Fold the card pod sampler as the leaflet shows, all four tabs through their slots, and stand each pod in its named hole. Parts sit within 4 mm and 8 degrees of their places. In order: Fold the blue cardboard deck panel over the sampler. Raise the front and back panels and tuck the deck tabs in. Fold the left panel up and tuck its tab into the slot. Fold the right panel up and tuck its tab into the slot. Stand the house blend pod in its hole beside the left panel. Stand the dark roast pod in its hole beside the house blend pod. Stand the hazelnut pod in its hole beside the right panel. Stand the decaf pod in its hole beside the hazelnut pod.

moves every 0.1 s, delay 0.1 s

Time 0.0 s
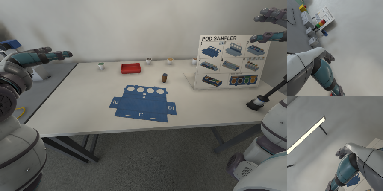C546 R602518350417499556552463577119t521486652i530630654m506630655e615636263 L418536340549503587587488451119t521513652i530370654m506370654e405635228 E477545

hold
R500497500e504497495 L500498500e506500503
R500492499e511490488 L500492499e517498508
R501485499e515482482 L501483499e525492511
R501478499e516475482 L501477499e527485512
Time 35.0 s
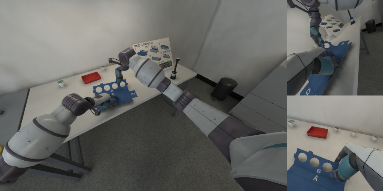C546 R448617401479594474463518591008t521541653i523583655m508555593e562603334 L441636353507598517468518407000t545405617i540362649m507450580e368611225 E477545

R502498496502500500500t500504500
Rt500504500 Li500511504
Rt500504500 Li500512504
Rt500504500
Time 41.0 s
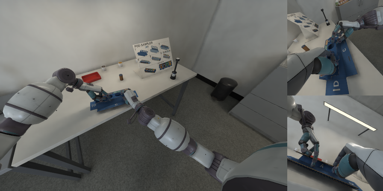C546 R462626371443553562479417552000t521552652i525575653m508556579e595647267 L421630360503598482421491439000t545403615i540363649m507450580e369593250 E477545

R501491483498504496500t501501499i500500499e506497504 Lt499502504i499501500
R500486474496503496500t501499499i499504500e508495505
R498484469495502497500t502499499i500503501m500499504e507496504 Lt499503504
R494491468494501497500t501491500i499507501m500499506 Lt500503504i498501501
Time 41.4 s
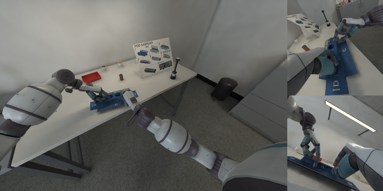C546 R462622362447558562478420556000t522551651i524577653m508556579e598646268 L421631360504598483421493439000t544403616i541364649m507450580e369594250 E477545

R489500469494500497500t500488501i499505501m500500507 Li498502501
R484509479495499498500t499486502i498509501m500500508
R482516490496500499500t499487502i498510501m500501505 Li498501501
R487514498498500499500t499488501i498510500m500500503
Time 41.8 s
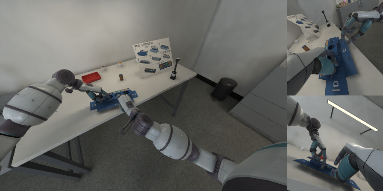C546 R457623351449564558476425561012t522538653i523585654m508555588e593648265 L421631360504598483421493439000t544404618i540364649m507450580e369594250 E477545

R494507501i499505500m500500503
Rt500496500i500501500 Lt500501501
hold
Ri500498500m500500502 Lt501501501
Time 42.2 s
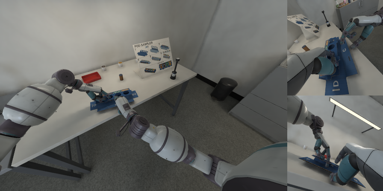C546 R455625350450565558475426562025t521528653i522592655m509555591e592649265 L421631360505598483421493439000t544405618i540364650m507450580e369594250 E477545

Ri500497500
Ri500497500
R500502503i500497500 Lt500501500
hold
Ri500499500
hold
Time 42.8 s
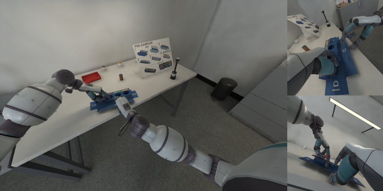C546 R455625350450565557475426562023t521528653i522588655m509555593e592649265 L421631360505598483421493439000t544405617i540364650m507450580e369594250 E477545

R500501502 Lt500500501
R499501505t500497500i499503500
R498500510e499497510
R497499515 Li498502501
R496496515t500495500i499504500
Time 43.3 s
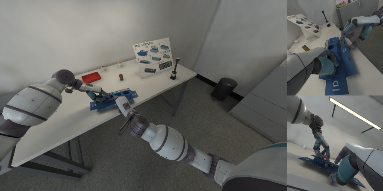C546 R454625353450565558475426562027t521526653i522591655m509555593e592648269 L421631360504598483421493439000t544405617i540363650m507450580e369594250 E477545

R495492515498500500500t501498500i500502500 Li497502501
R494489515496500499500t501495500i500504500
R494490518493500497500t501499500i500501500 Lt500499500
R494493519489500495500t500497500i500504500
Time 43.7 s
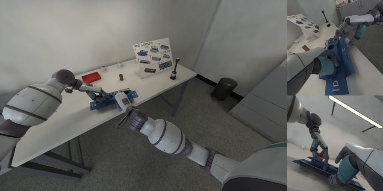C546 R452621358451567555474428565035t521519653i522594655m509555593e588645278 L421631360505598483421493439000t544405617i540364650m507450580e369594250 E477545

R494496520485500494500t500501500i500502500e487483543
R493498520483500493500t500498500i500505500e484482543
R493500519482500493500t500502500i500503500e481482540 L501512500495500506500t501501501
R493503519482500493500t500499499i500506500e479483536 Li499503501
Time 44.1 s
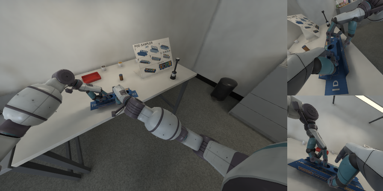C546 R450620365457581539469446578044t522512653i522598655m509555593e582639294 L421631360504598483421493439000t544403617i539363649m507450580e369594250 E477545

R493505519482500493500t500502499i500503500e478483533 Li499504501
R493506519482500492500t500499500i500506500 L501512500496500507500
R493507518482500492500t500503500i500503500 Lt500502501
R494508517483500493500t500500501i500506500 Li498505502
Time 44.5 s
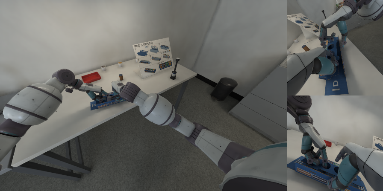C546 R448621369465592519464468588050t522508653i522602655m509555593e575633304 L421631360504598482421492439000t545404617i540363649m507450580e369593250 E477545

R495509515484500494500t500498500i500508500
R496510511485500494500t499494500i500510500
R497510507487500495500t499491500i500511500 Lt499501501
R499509505490500496500t499492500 Li498505502
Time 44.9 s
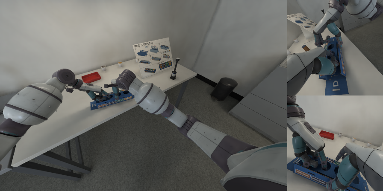C546 R446624373474597497462493592061t522502653i522612655m509555593e566628312 L421630360503598482421492439000t545404616i540363649m507450580e369593250 E477545

R500507502493500497500t499495500 Lt499501502
R501504499496500498500t500500501 Li498506502
R502503496t500502501
R503502494
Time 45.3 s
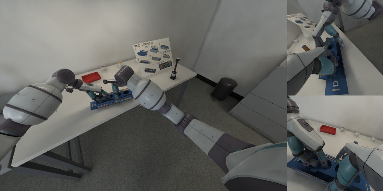C546 R447626373478597486462505592076t521491652i522620655m509555593e562627314 L421630360503598483421492439000t544404617i540363649m507450580e369593250 E477545

R503502494t500509501i500494501m500500499 Li498506503
R503503494t500514502i500485502m500499496
R502503494t501518502i501478503
Rt500511501i500484502m500500496 Lt500500501
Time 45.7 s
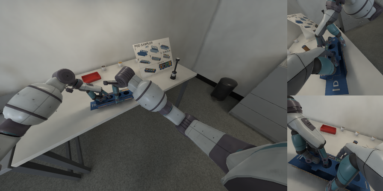C546 R448626370478597487462504592066t521500654i522618655m509554590e564628313 L421630360503598483421492439000t544405618i540363650m507450580e369593250 E477545

Rt500505500i500491501m500500496
Rt499498499i500496500m500500496
Rt499496500i500498500m500500496 Lt501500500
R500503501t500501500i501491501m500500496 Lt501500499
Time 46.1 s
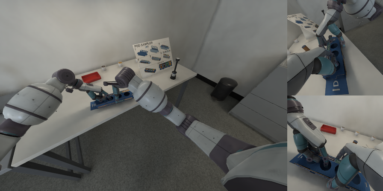C546 R448626369478597487462504592059t521505654i521615655m509554585e564628313 L421630360503598483421492439000t544405618i540363650m507450580e369593250 E477545

R499502503t501513501i502479501m500501497
R498502504t501527500i502468500m500501498 Lt500500499
R498502505i502469499m500501498 Li498506502
R498502504t500525498i502469498m500501497
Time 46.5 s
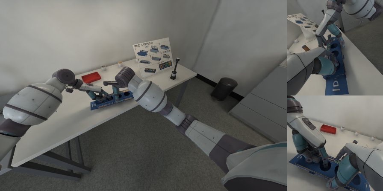C546 R448626370478597487462504592055t521507654i522611656m509555582e564627313 L421630360503598483421492439000t545405617i540363650m507450580e369593250 E477545

Rt501524498
Li498507502
Ri503473498
hold
hold
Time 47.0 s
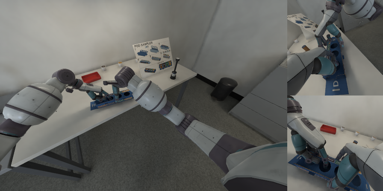C546 R447626371478597487462504592054t521507654i522608656m509556579e563627313 L421631360503598483421492439000t545404617i540363649m507450580e369593250 E477545

hold
R499503501
Li498508502
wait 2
R498503503 Li498509503
R497503504
R497503505 Li498510504
R497502505
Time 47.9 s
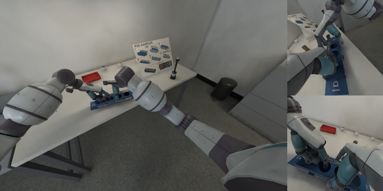C546 R447626371478597487462504592055t521506654i522606656m509556579e563627314 L421630360503598483421492439000t545404617i540364649m507450580e369593250 E477545

R498502505t501528499
Li499508503
hold
hold
R499502501t500515500i501488500 Li499509503
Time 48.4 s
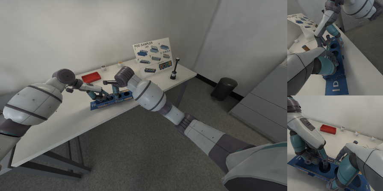C546 R447626372478597487462504592056t521505654i522605656m509556579e563627314 L421630360503598483421492439000t545404617i540364649m507450580e369593250 E477545

R500502499t501500500i500500501
R500503499t500499500i500501500
R500503500499500499500t500498500
R499504501496500498500i500499500
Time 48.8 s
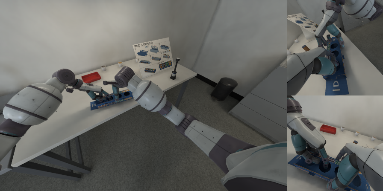C546 R447626371479597487462504592058t521504654i521609656m509556579e563627313 L421630360503598483421492439000t545404617i540364649m507450580e369593250 E477545

R498504502492499497500t500498500e493492509
R498505503490499496500t500495500i500502500m500500501 Li499509504
R499504503491499495500t501492500i501509500m500499506
Ri501512499m500498509
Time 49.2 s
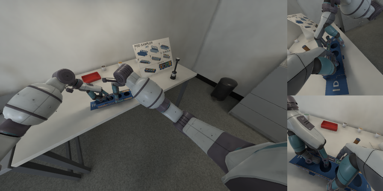C546 R447627371484596475462517591066t521498654i521614656m509556581e559624317 L421630360503598483421492439000t545404617i541364650m507450580e369593250 E477545

R499502502498500499500i501510499m500498509 Li498508503
Ri500503499m500500507 Li498509503
R500501502t500501500i499499500m500500505
Rt500504500i499495500 Li498508502
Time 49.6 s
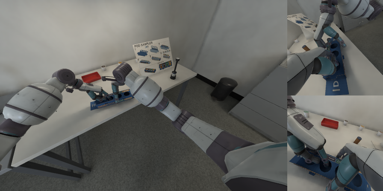C546 R447627371485595474462519590073t521495653i522622655m509554591e559624317 L421630360503598483421492439000t545404617i540364650m507450580e369593250 E477545

Ri500495500m500500502
Rt500504500i500496500 Li499507502
Rt500504500i500496500
Ri500496500
Rt500503500i500496500
Rt500503500i500496500
Rt500503500i500501500 Li498508502
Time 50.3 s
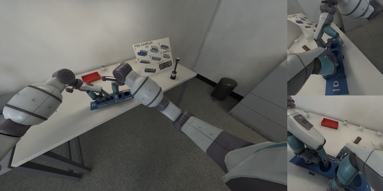C546 R447627371485595474462519590060t522503654i521613655m509554593e559624317 L421630360503598483421492439000t545404617i540364649m507450580e369593250 E477545

Rt500504500i500495500m500500499
Rt500516501i501483501m500500497
Rt501527499i502470499m500499496
Rt501530499i503468499m500500496 Li498509503
R499502503t501531498i503468498m500500496 Li498510504
R499502504i503467498m500500496
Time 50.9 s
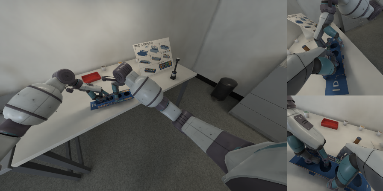C546 R447627371485596475462518591055t522507654i521610655m509554589e559624317 L421631360503598483421492439000t545404617i540363649m507450580e369593250 E477545

Rm500500496
R499501503i503469497m500500496
hold
Rm500500496
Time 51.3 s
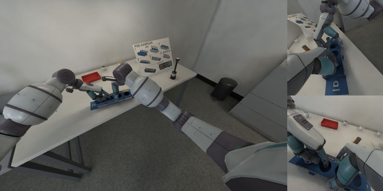C546 R447627371485596475462518591055t522506654i522609655m509554583e559624317 L421630360503598483421492439000t545404617i540364650m507450580e369593250 E477545

hold
hold
R499501503m500501498
hold
L500512499
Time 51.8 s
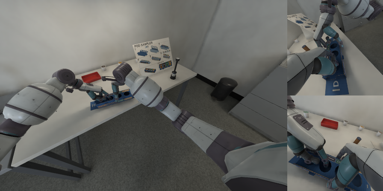C546 R447627371485595474462518591055t522506654i522609655m509555579e558624317 L421630360503598483421492439000t545404617i540364650m507450580e369593250 E477545

L500510499
L500508499
L500506499
L499505498
